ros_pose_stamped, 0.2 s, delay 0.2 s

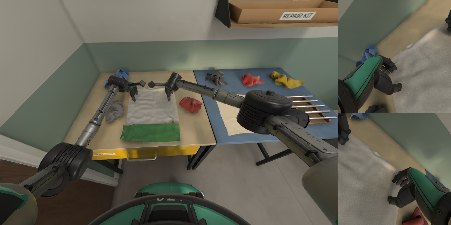R 648 5 795, 3 1 -100, 100 8 3, 44, tips 14 17 124, 21 76 125, 4 76 125, -13 76 122, -28 78 109. L 644 216 795, 3 0 -100, -100 -7 -3, 44, tips 14 -17 124, 21 -76 125, 4 -76 125, -13 -76 122, -28 -78 109. Base. Head 0 46. Camera 125 0 1301, 61 0 -79, 0 -100 0
right_pose: {position: {x: 0.6479, y: 0.0050, z: 0.7954}, orientation: {x: 0.679, y: 0.734, z: 0.014, w: 0.007}}
right_gripper: {position: 0.0440}
right_thumb: {thumb_x: 0.0141, thumb_y: 0.0170, thumb_z: 0.1243}
right_index: {index_x: 0.0213, index_y: 0.0759, index_z: 0.1252}
right_middle: {middle_x: 0.0036, middle_y: 0.0760, middle_z: 0.1251}
right_ring: {ring_x: -0.0129, ring_y: 0.0765, ring_z: 0.1216}
right_little: {little_x: -0.0277, little_y: 0.0782, little_z: 0.1093}
left_pose: {position: {x: 0.6439, y: 0.2159, z: 0.7955}, orientation: {x: -0.731, y: 0.682, z: -0.012, w: 0.009}}
left_gripper: {position: 0.0437}
left_thumb: {thumb_x: 0.0142, thumb_y: -0.0174, thumb_z: 0.1243}
left_index: {index_x: 0.0211, index_y: -0.0758, index_z: 0.1255}
left_middle: {middle_x: 0.0040, middle_y: -0.0765, middle_z: 0.1249}
left_ring: {ring_x: -0.0126, ring_y: -0.0764, ring_z: 0.1218}
left_little: {little_x: -0.0276, little_y: -0.0783, little_z: 0.1094}
base: {forward: 0.0000, left: 0.0000, turn_left: 0.000}
head: {pan: 0.000, tilt: 0.803}

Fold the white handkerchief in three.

right_pose: {position: {x: 0.6478, y: 0.0041, z: 0.7890}, orientation: {x: 0.679, y: 0.733, z: 0.017, w: 0.010}}
right_gripper: {position: 0.0105}
right_thumb: {thumb_x: 0.0169, thumb_y: 0.0453, thumb_z: 0.1172}
right_index: {index_x: 0.0203, index_y: 0.0613, index_z: 0.1222}
right_middle: {middle_x: 0.0046, middle_y: 0.0686, middle_z: 0.1231}
right_ring: {ring_x: -0.0129, ring_y: 0.0705, ring_z: 0.1217}
right_little: {little_x: -0.0277, little_y: 0.0732, little_z: 0.1094}
left_pose: {position: {x: 0.6442, y: 0.2169, z: 0.7891}, orientation: {x: -0.731, y: 0.682, z: -0.015, w: 0.012}}
left_gripper: {position: 0.0193}
left_thumb: {thumb_x: 0.0163, thumb_y: -0.0375, thumb_z: 0.1201}
left_index: {index_x: 0.0211, index_y: -0.0656, index_z: 0.1233}
left_middle: {middle_x: 0.0040, middle_y: -0.0712, middle_z: 0.1239}
left_ring: {ring_x: -0.0126, ring_y: -0.0705, ring_z: 0.1218}
left_little: {little_x: -0.0276, little_y: -0.0733, little_z: 0.1094}
